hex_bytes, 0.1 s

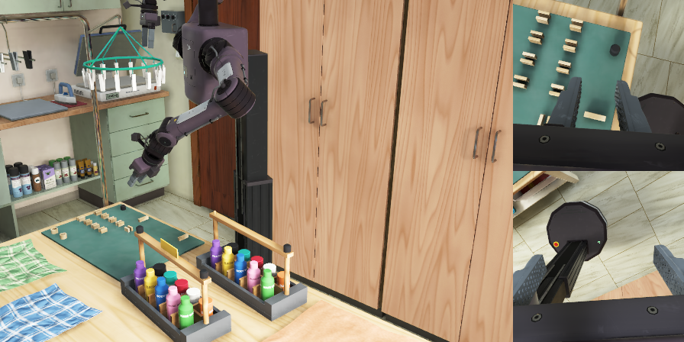R -437 261 2199, -9 99 -10, -39 6 92, 110. L -422 671 1743, -54 77 35, 54 0 84, 34. Base. Camera 827, 0 34 94, 100 0 0

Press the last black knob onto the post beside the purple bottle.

7FE8058008008008000008948369037787FF89BB10800800800
